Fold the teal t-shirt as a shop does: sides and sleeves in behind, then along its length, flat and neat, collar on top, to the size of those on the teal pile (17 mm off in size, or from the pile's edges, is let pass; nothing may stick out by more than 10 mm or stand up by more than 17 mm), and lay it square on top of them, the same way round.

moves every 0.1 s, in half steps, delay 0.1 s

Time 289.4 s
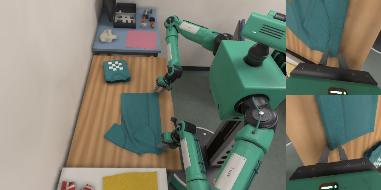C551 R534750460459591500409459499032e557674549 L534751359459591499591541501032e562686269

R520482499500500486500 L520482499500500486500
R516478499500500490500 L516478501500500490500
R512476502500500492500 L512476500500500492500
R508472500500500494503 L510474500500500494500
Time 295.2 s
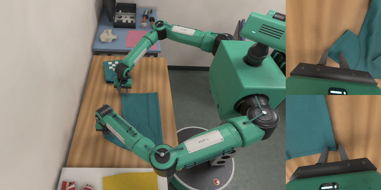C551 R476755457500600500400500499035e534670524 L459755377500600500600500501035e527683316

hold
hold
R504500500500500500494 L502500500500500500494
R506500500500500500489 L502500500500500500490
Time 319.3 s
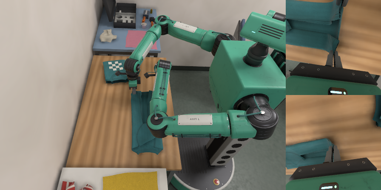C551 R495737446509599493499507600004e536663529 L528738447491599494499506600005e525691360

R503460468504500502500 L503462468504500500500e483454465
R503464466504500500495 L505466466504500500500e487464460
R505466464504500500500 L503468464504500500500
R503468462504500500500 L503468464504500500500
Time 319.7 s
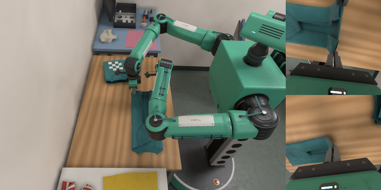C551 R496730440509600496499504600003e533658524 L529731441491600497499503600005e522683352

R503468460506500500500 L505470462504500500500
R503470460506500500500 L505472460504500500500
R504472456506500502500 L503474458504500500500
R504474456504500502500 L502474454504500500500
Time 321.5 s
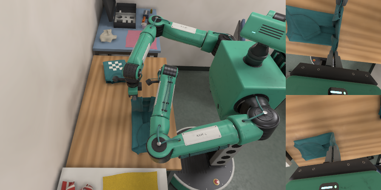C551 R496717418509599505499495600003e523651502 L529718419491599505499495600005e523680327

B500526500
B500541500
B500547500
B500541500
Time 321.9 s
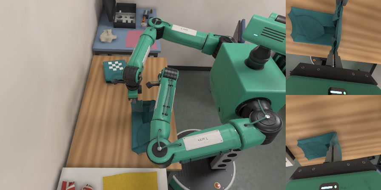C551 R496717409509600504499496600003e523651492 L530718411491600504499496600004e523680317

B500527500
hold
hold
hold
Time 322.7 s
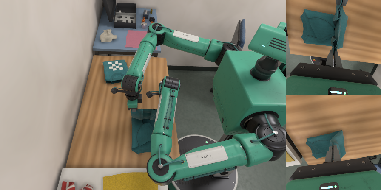C551 R497717397509599505499495600003e523651481 L530718398491599505499495600004e523680306

hold
hold
hold
hold
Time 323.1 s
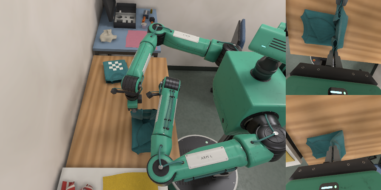C551 R497717397509599505499495600003e523651481 L530718398491599505499495600004e523680306

R504500492502500500500 L504500492502500500500
R503504484504500500500 L503504482504500500500
R505510472508500500500 L503510472506500500500
R505512466510500502500 L505512466510500500500
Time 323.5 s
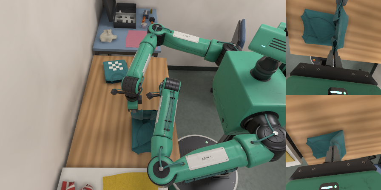C551 R497717396509599505499495600003e523651479 L530718397491599506499494600004e524681303

R505516462510500502500 L507516462510500500500
R505518462510500502500 L507518460510500500500
R507520462510500500500 L505520462510500500500
R507520464510500500500 L505520464512500500500
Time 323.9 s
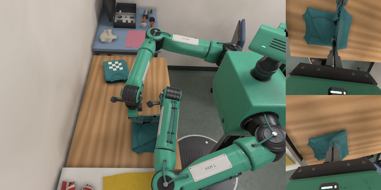C551 R497721388509599513499487599003e520652468 L531722388491599513499487599004e528685292

R505522466510500500500 L505522464512500500500
R505524466512500502500 L505522466510500500500
R505526468512500502500 L505524466510500502500
R505526468510500502500 L505526468510500502500
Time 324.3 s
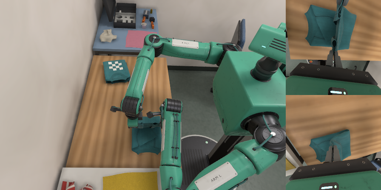C551 R498726380509597520499480598003e518654457 L531727381491597521499479598004e535689279

R503528470508500502500 L505528468510500500500
R503528470508500502500 L503528472510500500500
R505532472510500500500 L503532472510500500500
R505532474510500500500 L503534474508500500500
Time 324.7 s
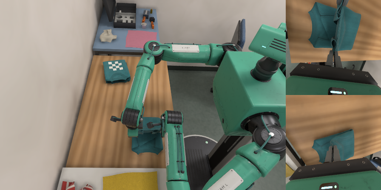C551 R498731374508596526499474596003e518657446 L531732374491596527499473596004e544693268

R503534476510500500500 L503534476510500500500
R503534480510500502500 L503534478510500500500
R503534484512500502500 L503532482512500500500e541506463
R504530488512500502500 L502530486512500502500
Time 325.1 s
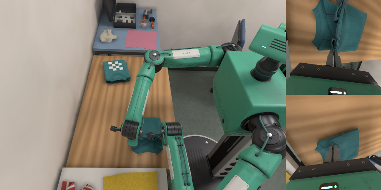C551 R499739368509594534499466594003e519662435 L532740368491594534499466594004e553696259

R502526490510500500500 L502526490512500502500
R502518494508500500500 L502520494508500500500
R502510500 L502510498504500500500
R502502502
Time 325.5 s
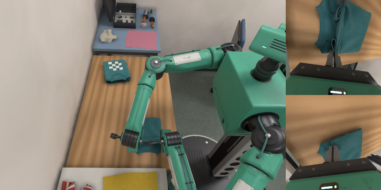C551 R499745365509591541499459591003e521666427 L532746365491591541500458591004e560697254

hold
hold
hold
hold
L502498504
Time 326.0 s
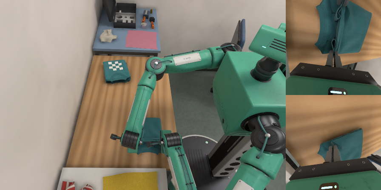C551 R499746365509591541499458591003e521666427 L532747365491590542500458591004e561698253

R502500504 L502498506
hold
hold
hold
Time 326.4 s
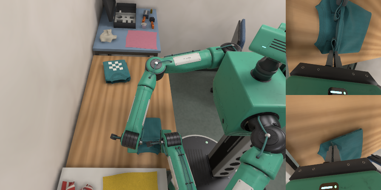C551 R499746365509591541499459591003e521666427 L532747365491590542500458591004e560698254

R502502498506500500500 L502502498504500500500
R502508494510500502500 L502508494510500500500
R504510492512500502500 L502510492512500500500
R504508492512498502500 L502510492512500500500
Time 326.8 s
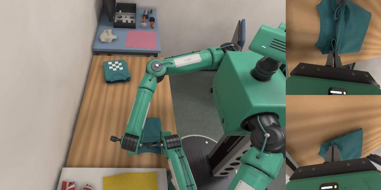C551 R499747364509589545499454589003e522667424 L532748364491588546499454589004e563698252

R502508494512498500500 L502510494512500500500
R502510494510500500500 L500510494510500502500
L500506496
R502500500502500502500 L502500500502500500500
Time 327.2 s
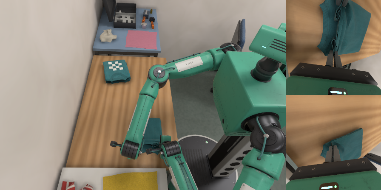C551 R499749362509585552499448585003e524670417 L532750362491585552500448585004e568698248

L502498502
hold
hold
hold
R502498500500500500511 L502496502500500500509
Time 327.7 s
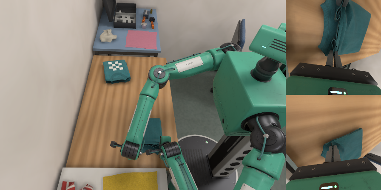C551 R499749362508585552499448585003e524670416 L532750362491585553500447585004e569698248

R502496500500500500521 L502496502500500500519
R502496500496500500500 L502496498496500500500
R502494498492500500500 L502496496492500500500
R502498496486500498500 L502498496486500500500
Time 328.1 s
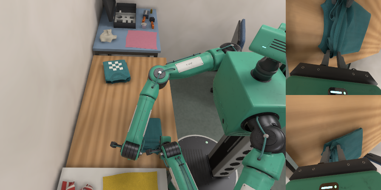C551 R499749362508585552499448586024e524670416 L532750362491585552500448585023e569698248

R502500492482500499500 L502502492482500501500
R502502488480500501500 L502502486478500501500
R501502482478500501500 L501502482476500501503
R501504480476500501500 L503504480476500501500
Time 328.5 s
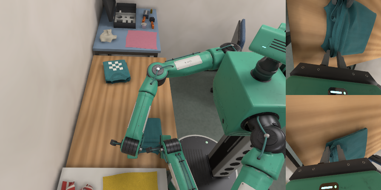C551 R499749360508591542499458591024e523669421 L532750360491590542499458591023e565697250

R501504480476500499500 L501506480476500501500
R503504478476500499500 L501506476476500499500
R503504476478500501500 L501504476478500499500
R501502476480500501500 L501502476480500501500
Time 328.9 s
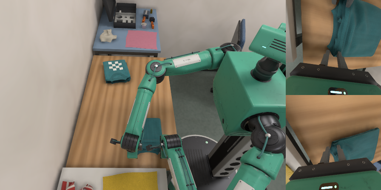C551 R499750355509596526499474597024e521670426 L532752355491596526499474597026e561696253

R501498476482500501500 L503498476480500501500
R503490476482500499500 L503492476482500501500
R503482480484500499500 L501482478484500501500e486480502
R502466488484502501500 L501466484486500500500e480474507
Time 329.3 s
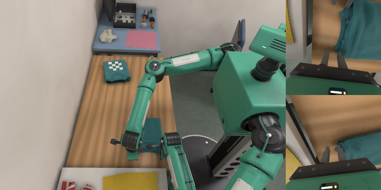C551 R499751350509599514499486599024e521672429 L532752350491599514499486599026e558695254

R502448494486502500500 L502448492484500501500
R502434502488500500500 L502436502486500500500
R500430510490498500500 L502432510488500500500
R501436518494500500500 L503438518
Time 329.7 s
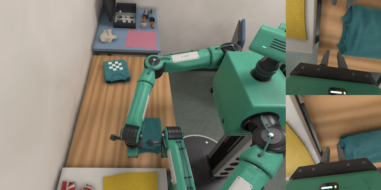C551 R499741348509600503499497600024e519668434 L532742348491600502499498600026e553689256

R501446522 L503448522
R503470516 L501470516
hold
hold
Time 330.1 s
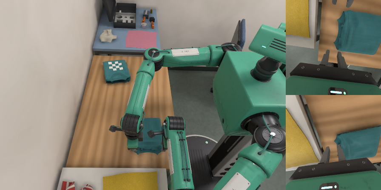C551 R499731351509600500499500600024e518662440 L532732351491600500499500600026e547686261

L502498500
R502498504500500500503
R500498514500506500500 L500498502500506500500
R499498526500512500500 L496498502500512498503
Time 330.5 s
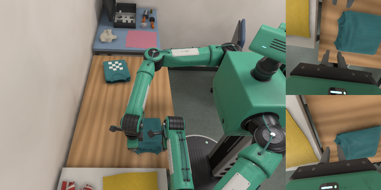C551 R499731351509600500499500600027e518662440 L532732351491600500499500600026e547686261

R495498540500520498500 L494498500500518498500
R494498550500526498504 L490498500500522498500
R494500556500530498500 L488500500500526498500
R494500558500532498500 L486498502500530498504
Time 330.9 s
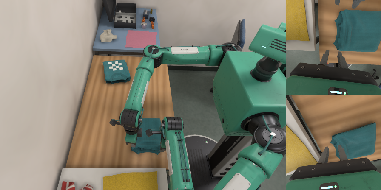C551 R498731358510600499513500599031e518662448 L530732351492600501511500599029e548685260

R494500558502534498500 L484498503500530498500
R496500556502534498504 L482498503500530496500
R496500552502534500500 L482500505500530496500e494490500
R496500552502534500500 L480500507500530498504e490488506
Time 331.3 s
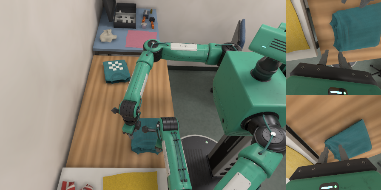C551 R496731370510599497536499593035e518662459 L527732351495600503532499595033e547684260

R498500550502534498500 L480498507500530498500
R498500546500532498504 L480498507500530498500
R499500540500532498500 L480498509502528498500
R499502538502534498500 L478498511502530498503
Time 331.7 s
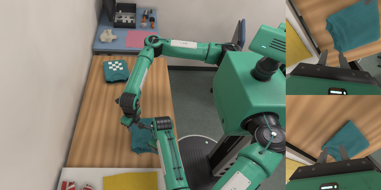C551 R495732380510599496557497582039e520661469 L522732352498600504552498585037e546682261

R501502536502532498500e507496530 L476498513502530498500
R503502536502532498500e507496528 L474500513502532498500
R503500534502532496500e507498526 L473500515502532498500
R503500532504530496500 L469500517502534498500
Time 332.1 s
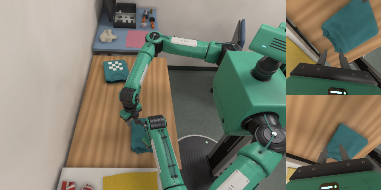C551 R495732387511599494575496566039e522660476 L517732354501600505569496572040e544681263

R501500530504530498500 L467500519502534498500
R503500530502530498500 L463500517502534496500
R505502528502530496500 L463500519502532496500
R505502526502532496503 L463502519504532498500
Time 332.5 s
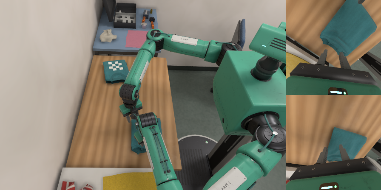C551 R495733393512599494588493548039e523660482 L510732357505600506585493553040e540680268

R503502524504532498500 L465502519504532498500
R503502520504530498500 L467504517504534498500
R505504516504530496500 L471504515502534498500
R504508514502530496500 L474508513502532498500
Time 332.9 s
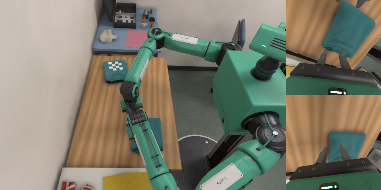C551 R496733398512599493596490526042e525660486 L502733361509599507595489531040e536680274

R506516510502528496500 L478514513504530498500
R506522508502522498500 L482524511504528498500
R504526504502516498500 L488528506502524498500
R504524502502512498500 L494526504502516498500
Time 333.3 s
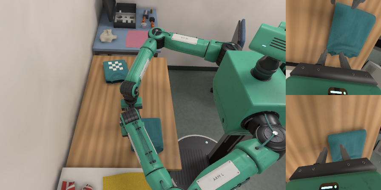C551 R496737400514599493599487507042e526662488 L497737364513599507599487509040e534682279

R504514500502508498500 L498516504502508500500
hold
R502498500 L502498500
hold
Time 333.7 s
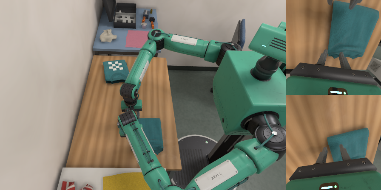C551 R497740401515599493599485501042e525664487 L495741364514599507599486501040e533684280

hold
hold
R502502500 L502502498
R502508500 L502508496
R500514500 L500514496
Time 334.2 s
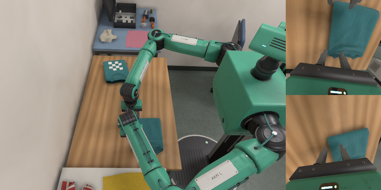C551 R497740401515599493599485501042e525664487 L495741364514599507599486501040e533684280

R500516500 L500516496
R500518500 L500520496
R500520500 L502522496
R502522500 L502522498
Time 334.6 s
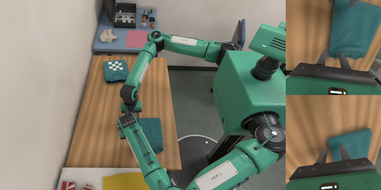C551 R496744401515599493599485501042e525666487 L495745363514599507599486501040e534685280

R502522500 L502522500e498506504
R502524500e498512492 L502522502
R502522500e498510492 L502522500
R502520500e498508492 L500520500
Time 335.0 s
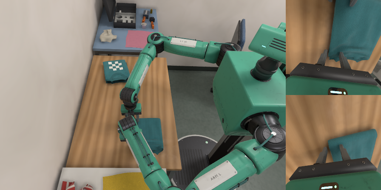C551 R496748400515599493599485501042e525668486 L495749363514599507599486501040e534687280

R502520502 L502520500
R502516502 L502516500
R502510500 L502510500
R502506500 L502504500
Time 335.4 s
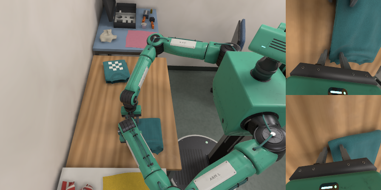C551 R496753401515599493599485501042e525670485 L495754363514599507599486501040e535689280

hold
hold
hold
R504502502500500500494 L504500500500500500496
R506500502500500500489 L506500502500500498491
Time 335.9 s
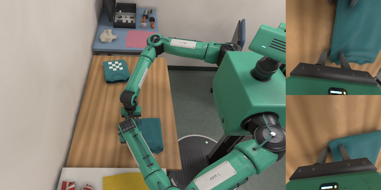C551 R496754400515599493599485501042e525670485 L495755363514599507599486501040e535689281

R506500502500500498500 L506500502500500496500
R506502500500500496494 L506500500500500496493
R508502500500500494500 L508500500500500494500
R508502502500500494494 L508500500500500494495
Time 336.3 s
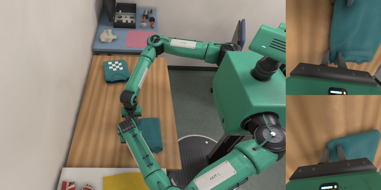C551 R497754400517598493598483501026e525670485 L496755363517598507599483501025e535690281

R510502502500500494500 L508500500500500494500
R510502502500500492494 L508500500500500492494
R510502500502500490500 L508500500500500490500
R510504500502498488495 L508500500500500488495
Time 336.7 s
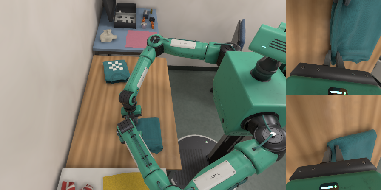C551 R498753401522597492597478501015e525671485 L498754363522597507598478501015e535690282

R510504500500498486500 L508500500500500486500
R510504502499500484496 L508500500499500484496
R510502502501500482500 L508500502499502484500
R508504502501500484500 L506500502499502484500
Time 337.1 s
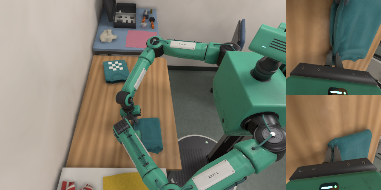C551 R499753400532594493595468501007e525673483 L499754363532594507595468501008e534691284

R506504500500500490500 L506500500500500490500
L504500500
R506504502500500498500
hold
L502500500500500498500
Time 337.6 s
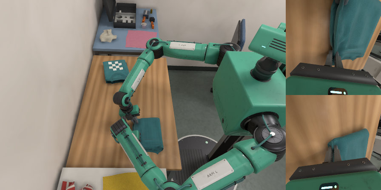C551 R500753400538592493592462501006e524674481 L499754363537593507593463501008e533691285

hold
hold
hold
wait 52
R506498500 L502494500
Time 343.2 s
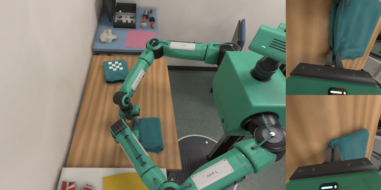C551 R500753400538592493592462501006e524674481 L499754363538592507592462501008e533692286

R506490500 L504486500
R506480502 L504476500500500502500
R506470502 L506470500
R508464500500500502500 L508464500
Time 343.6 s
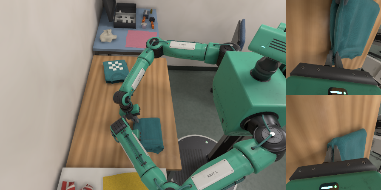C551 R500751401538592493592462501006e524673482 L500751363537592507593462501008e533691285

R508462500 L508464500e496480496
R510464502 L510462500
R512464500 L512464500
R514466500 L514466500
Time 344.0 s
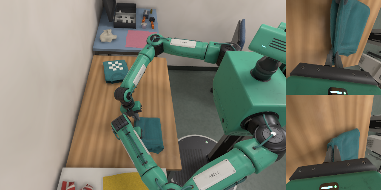C551 R502744401538592493593462501006e525669484 L501744363537593507593463501008e533687283

R514468500 L514470500
R512474502 L514476500
R510480502 L512482500
L508488500
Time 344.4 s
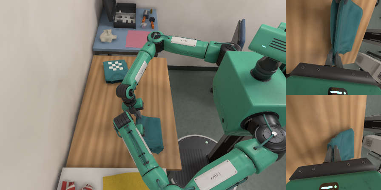C551 R504738401537592493593463501005e525666486 L504738363537593507593463501008e533685281

R504496500
hold
hold
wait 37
R506492500 L506492500498500502500
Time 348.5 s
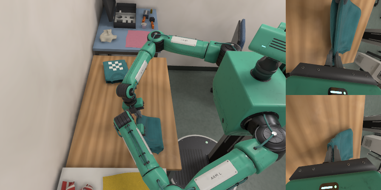C551 R505737401538592493593462501005e525665486 L504738363537592507593463501008e533684281

R512486500500500502500 L510486500
R516478501500500506500 L516478501500500504500
R520474501500500508500 L520474501500500506500
R522468499500500508500 L524470499500500508500
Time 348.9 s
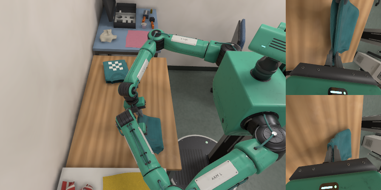C551 R507734401535593493594465501005e525664487 L506735363535593507594465501008e533683280

R524466499500500506500 L526468499500500508500
R524466501500500506500 L524466499500500508500
R524466501500500508495 L524466499500500506500
R524464501498500508500 L524466501500500508500
